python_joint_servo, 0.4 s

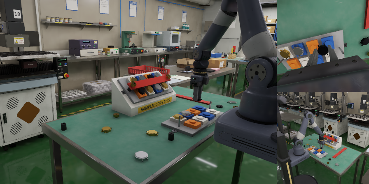R joints 19 32 113 -1 35 -23, 379 -111 91, 0 -1 -100, 8 -100 1, 35. Torso joints 527. Base. Camera -129 871 404, 66 -70 -27, -72 -69 3
arm.servo_j([0.331, 0.556, 1.973, -0.013, 0.605, -0.399])
arm.gripper.move(0.035)
torso.move(0.527)
base.move(0.000, 0.000, 0.000)

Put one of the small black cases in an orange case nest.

arm.servo_j([0.206, 0.601, 2.034, 0.002, 0.500, -0.223])
arm.gripper.move(0.024)
